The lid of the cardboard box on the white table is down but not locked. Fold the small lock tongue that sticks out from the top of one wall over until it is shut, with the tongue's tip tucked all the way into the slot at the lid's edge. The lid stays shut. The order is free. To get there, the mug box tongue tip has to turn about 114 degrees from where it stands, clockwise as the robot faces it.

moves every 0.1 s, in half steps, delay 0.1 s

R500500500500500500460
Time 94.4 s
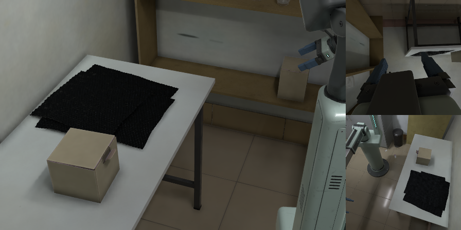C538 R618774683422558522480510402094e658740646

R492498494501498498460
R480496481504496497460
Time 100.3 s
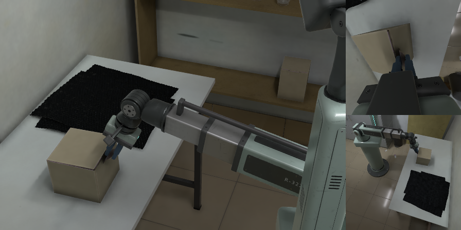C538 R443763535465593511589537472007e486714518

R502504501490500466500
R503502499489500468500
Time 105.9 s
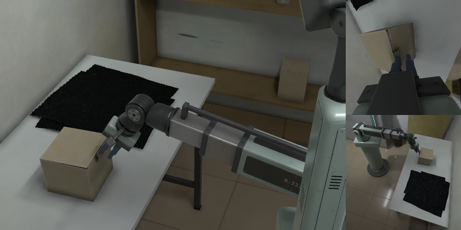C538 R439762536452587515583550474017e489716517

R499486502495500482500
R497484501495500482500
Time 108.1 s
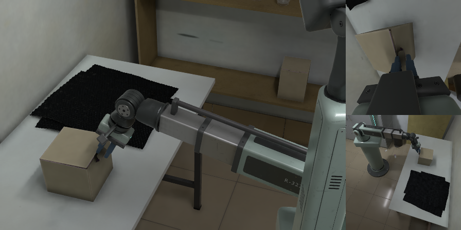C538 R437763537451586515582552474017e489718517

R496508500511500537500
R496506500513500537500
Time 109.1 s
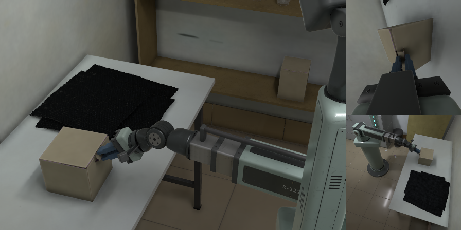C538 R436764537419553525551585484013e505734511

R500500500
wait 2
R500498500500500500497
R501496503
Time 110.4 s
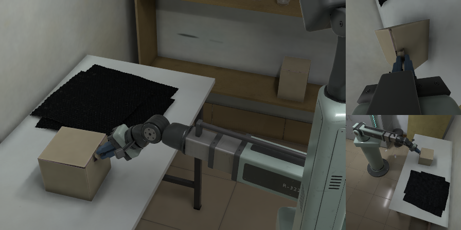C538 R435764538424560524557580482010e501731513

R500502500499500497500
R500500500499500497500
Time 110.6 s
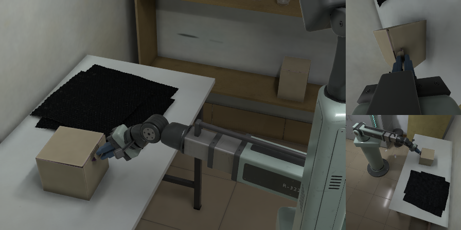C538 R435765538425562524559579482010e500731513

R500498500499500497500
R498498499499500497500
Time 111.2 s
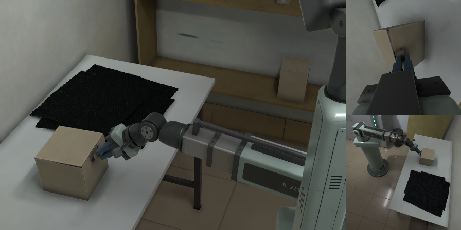C538 R434764538427564523561577481010e499729513

R496498503
R495498502
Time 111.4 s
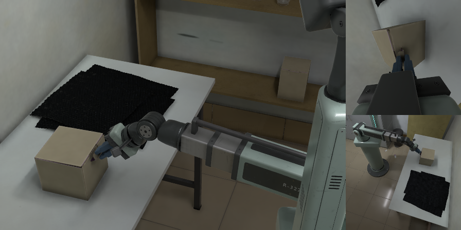C538 R434764538427564523561577481010e498729514

R497498501499500497500
R500498500498500490519
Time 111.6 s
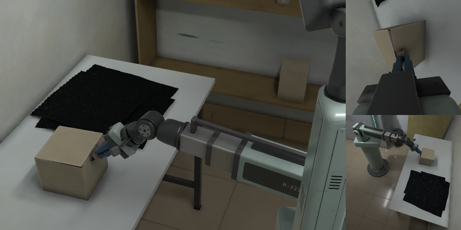C538 R433764538427565523562576481010e497728514

R503496499493500479500
R504494497489500468500
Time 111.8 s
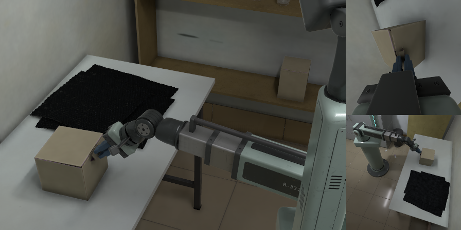C538 R433764538429567523564575480010e497727514

R503492499487500463500
R500492500489500463500
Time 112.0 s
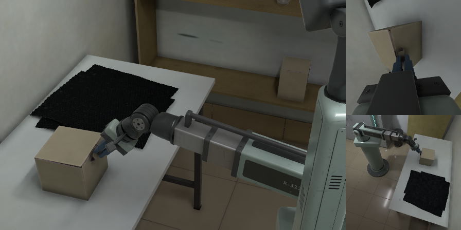C538 R434763538439577519573564477018e490720517

R499494502494500475500
R500498500498500490500
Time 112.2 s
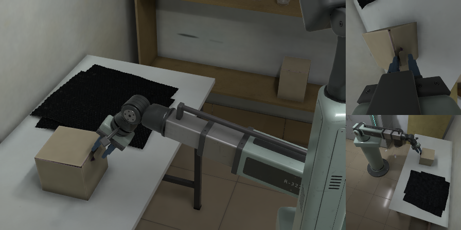C538 R434762538449585516581553474029e485716518

R501500498
hold
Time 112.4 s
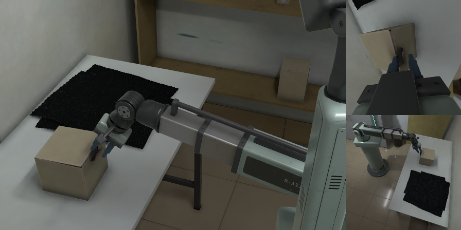C538 R434762538451586516582551474029e484716518

hold
hold
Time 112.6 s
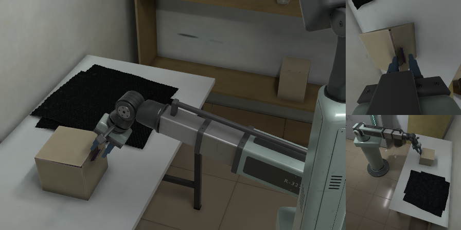C538 R434762538451586516582551474029e484716518

hold
R496498500496500489529
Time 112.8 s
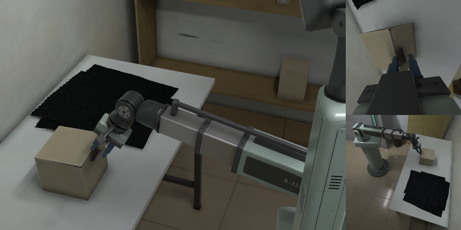C538 R434762538451586516582552474029e484716518

R490498502493502481500
R483500503493502477500
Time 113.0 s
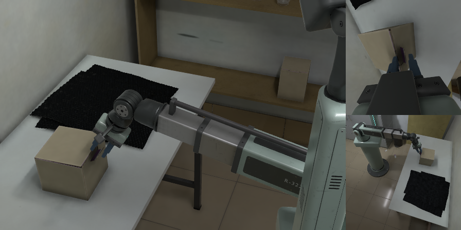C538 R433762538457589514585545473029e480714519

R482502505493500479500
R484506506493500481500
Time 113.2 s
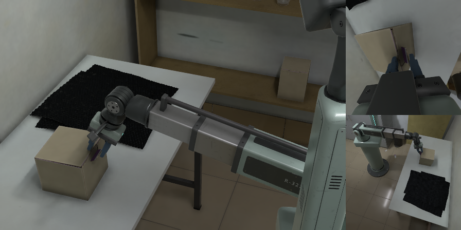C538 R431762538462592513587540472038e477713520

R488508506494500484500
R492510503
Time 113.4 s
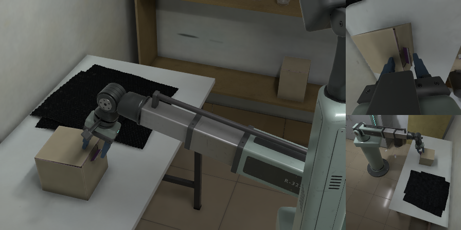C538 R430763539470595510590532471058e470712523

R495510502
R497508501
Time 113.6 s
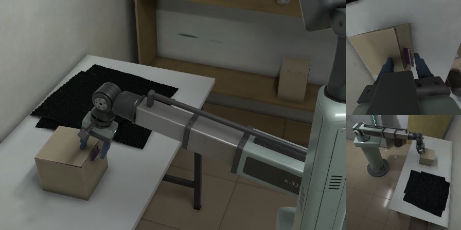C538 R429764539471595509591531471058e468713523

R500506500500500500495
hold
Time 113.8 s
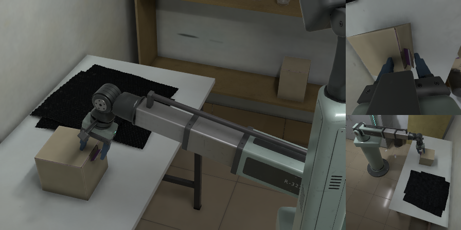C538 R429764539471595510590531471059e468713523

R505500498500500500489
R511500496
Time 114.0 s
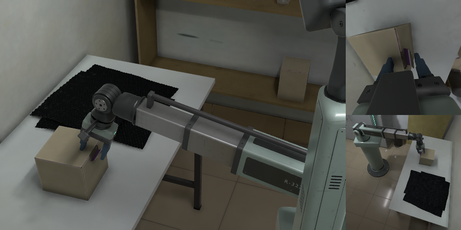C538 R429764539470595510590531471058e469713523

R518498495500500500485
R523500493
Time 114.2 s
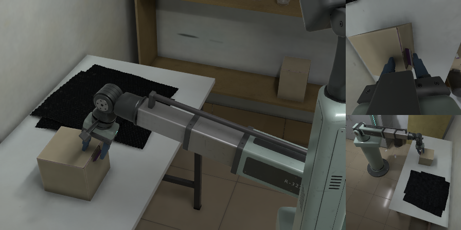C538 R431764539470595510590531471044e471713523

R527502491501500498494
R526500493
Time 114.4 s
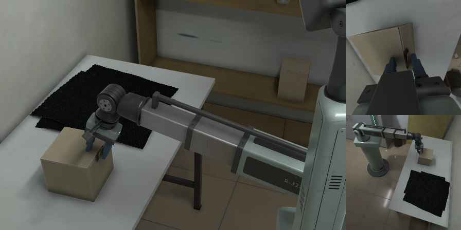C538 R433764538470595510590531471038e473713522

R521502493
R516502494498500499500
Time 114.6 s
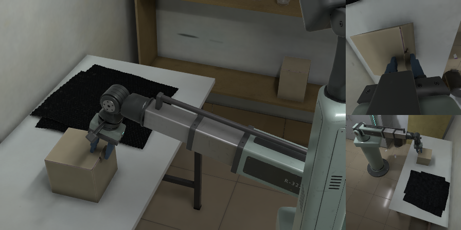C538 R436764537471595510590531471038e475713521

R513500495
R510492498
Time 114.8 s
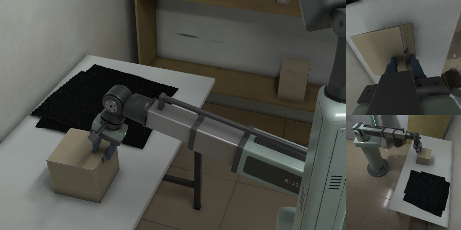C538 R437764537471595509590531471038e477713521

R511484496500500500479
R513478495501500503500
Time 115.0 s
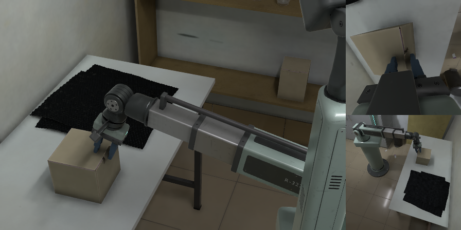C538 R438762536471595509591531471038e477711520

R519476493
R521480493503500504500
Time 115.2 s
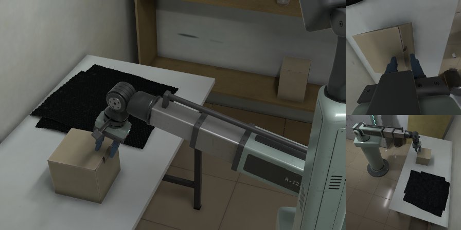C538 R440760536470595510590532471033e480709520

R523486493502500505500
R520498494
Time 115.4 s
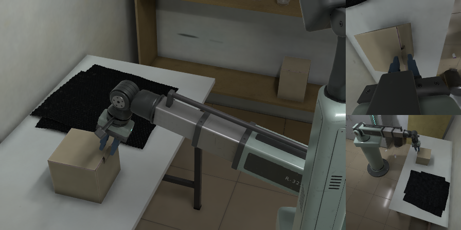C538 R442758535469594511590533471020e481709519

R515504496
R509504495
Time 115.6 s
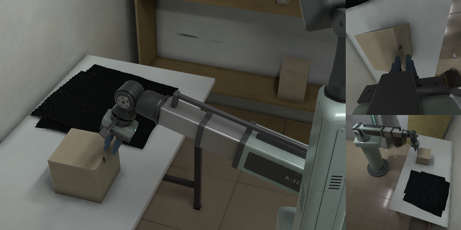C538 R444758535467594511589534471017e485709518

R504502497
hold
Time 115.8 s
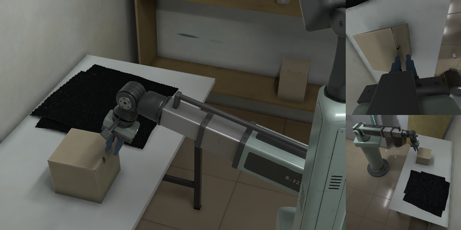C538 R445759534467594511589534471017e486709518

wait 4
R496502503
R493504505
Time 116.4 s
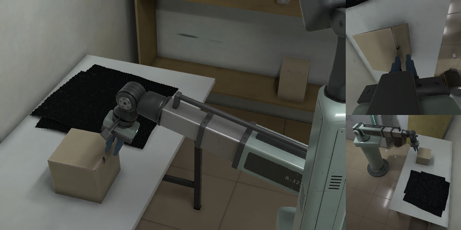C538 R445759534467594511589534471017e485709518

R494506504
R496508500
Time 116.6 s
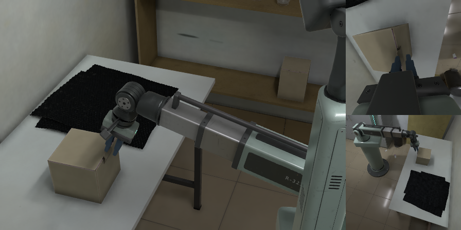C538 R444759535467594511589534471017e485710518

R498508499
R500506500
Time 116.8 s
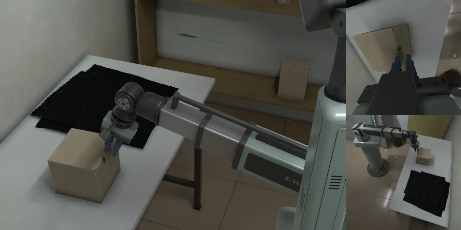C538 R443760535467594511589534471017e484710518

R502508501501500503500
R502510501503500508500
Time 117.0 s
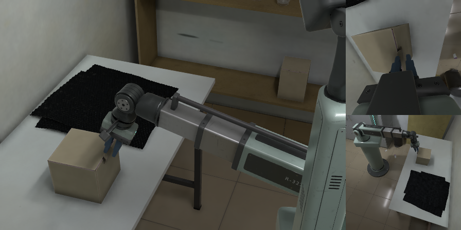C538 R443760535467594511589534471017e485711518

R500512500504500515500
R497512501506500520500
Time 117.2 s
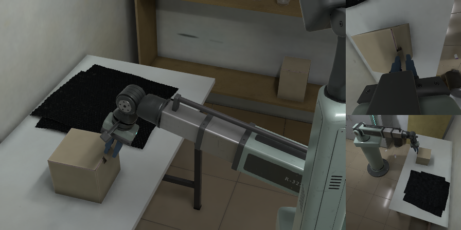C538 R444762535464593512588538472017e488713517

R495512502509500527500
R493510501510500529500
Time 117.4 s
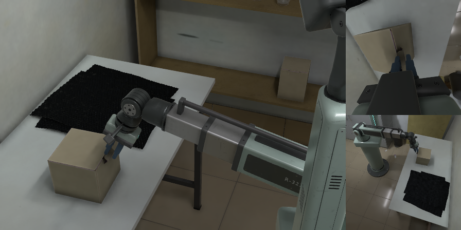C538 R443763535456589514585546472017e492716516

R495508502510500534500
R495506502511500537500
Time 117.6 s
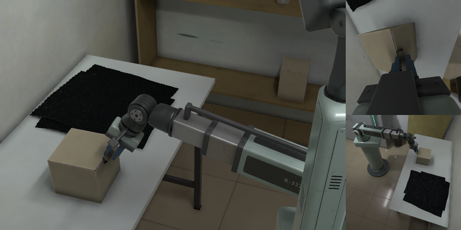C538 R443763535449585516581553474017e494718515

R497504501513500537500
R497502501512500535500
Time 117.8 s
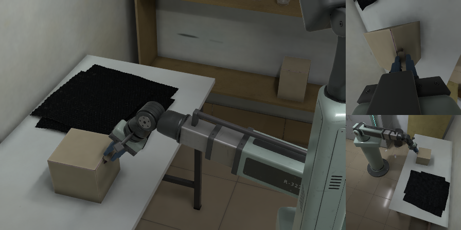C538 R442764535436574521570567477017e502725512

R499502502506500520500
hold
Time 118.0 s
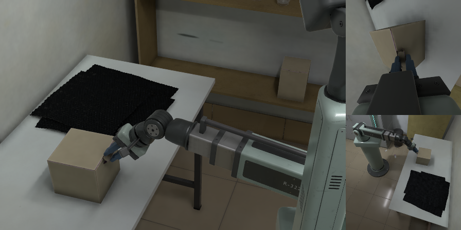C538 R442764535428565523562576480017e506729511

hold
hold
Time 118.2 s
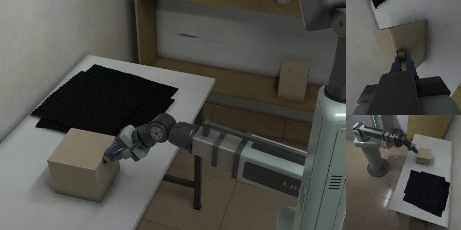C538 R442764535427564523561576480017e506729511

hold
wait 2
R500498500503500504497
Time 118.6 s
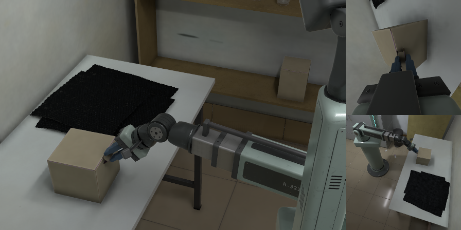C538 R442764535427565523561576480017e506729511

R499498502502500505500
R497498501498500495500
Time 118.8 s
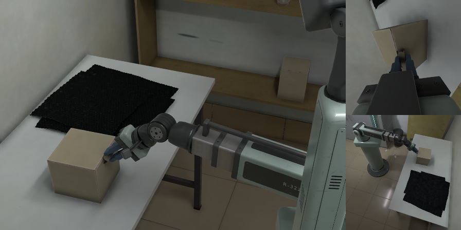C538 R442764535426563524560577481017e507729511

R495498502493500481500
R495500502493500477500
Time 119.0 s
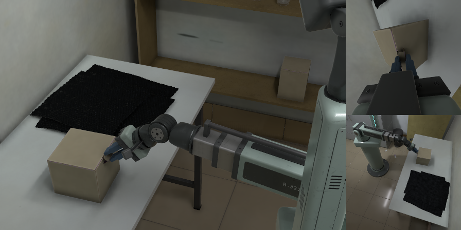C538 R441764536428566523563575480014e504727512

R499502502493500481500
R500502500496500489500
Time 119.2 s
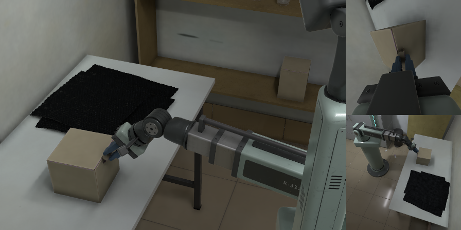C538 R441764536433571522568570478014e502725512

hold
hold
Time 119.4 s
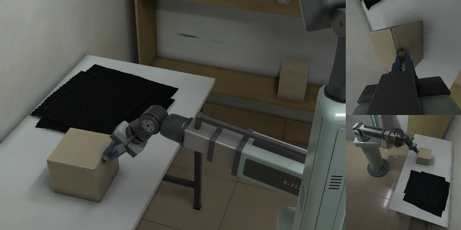C538 R441764536436574521570567477014e500724513

hold
hold
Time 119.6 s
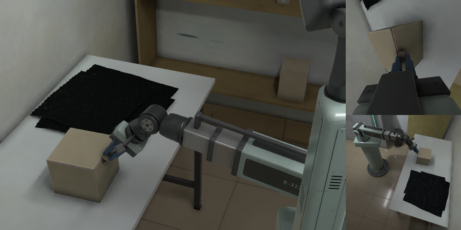C538 R441764536436574520571567477014e500724513

hold
hold
R499502502502500505496
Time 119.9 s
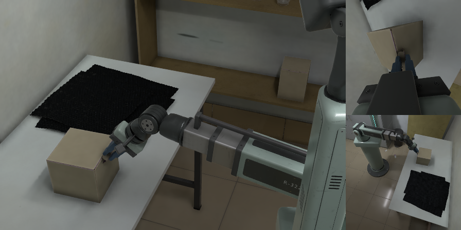C538 R441764536436574520571567477014e500724513

R499500502503500508500
R499500502502500501500
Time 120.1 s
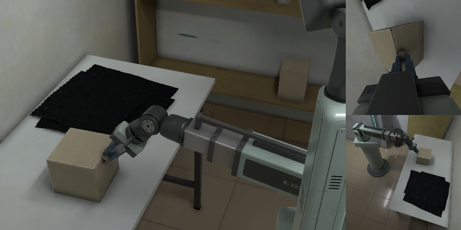C538 R441764536434572521569569478011e501725513

R497498501497500492500
R497498501493500481500
